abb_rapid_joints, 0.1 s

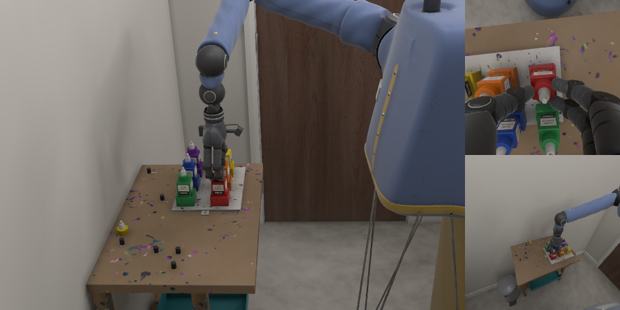R joints 107 37 -114 124 -71 3 95, 615 -150 118, 0 0 -100, 17 98 0, 24, tips 0 -24 176, 15 23 177, -15 22 178. Torso joints 723. Base. Camera 412 1325 946, 9 -88 -46, -100 -7 -6
MoveAbsJ [107.4,36.8,-114.4,124.4,-70.9,3.3,95.4], vmax, fine, tool0;
g_MoveTo 23.7;
Set_thumb [0.0,-23.6,175.9];
Set_index [15.2,22.9,177.2];
Set_middle [-15.2,22.4,177.6];
Set_torso [723.3];
Set_base [0.0,0.0,0.0];

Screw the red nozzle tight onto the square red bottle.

MoveAbsJ [107.5,36.3,-114.8,124.3,-70.9,3.4,107.6], vmax, fine, tool0;
g_MoveTo 9.1;
Set_thumb [0.0,-8.2,170.4];
Set_index [15.2,11.9,173.9];
Set_middle [-15.2,10.2,173.3];
Set_torso [721.4];
Set_base [0.0,0.1,0.0];
